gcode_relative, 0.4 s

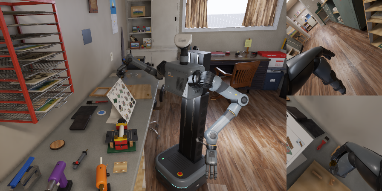R 232 -691 990, -2 0 -100, 86 -51 -2, 16, tips 16 29 123, 25 62 125, 6 61 124, -14 43 56. L 241 435 634, 0 0 -100, -71 -70 0, 96, tips 17 13 122, 29 -106 123, 6 -107 125, -18 -107 121. Base. Camera 1056 925 1568, -51 -76 -41, -82 57 -4

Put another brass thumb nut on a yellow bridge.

T1 G91 G1 X102.3 Y43.0 Z16.7 A0.4 B0.3 C12.0 S1.8
